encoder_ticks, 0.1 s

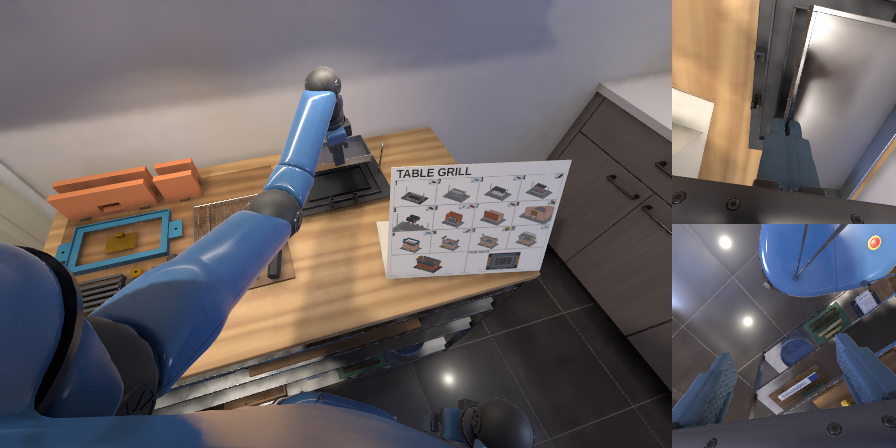R joints -1 -44 143 0 -99 1, 175 -214 846, 0 0 -100, 0 100 0, 94. L joints -2 55 56 9 -106 -55, 725 160 1026, 8 -15 -99, 87 50 0, 2. Torso joints 679. Base. Camera 102 17 1595, 57 14 -81, 24 -97 0
2038,1547,3676,2050,920,2058,94,2025,2674,2690,2147,839,1418,2,679,0,0,2048

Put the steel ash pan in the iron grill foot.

2037,1546,3676,2050,921,2058,94,2019,2640,2651,2143,915,1413,0,679,0,0,2048
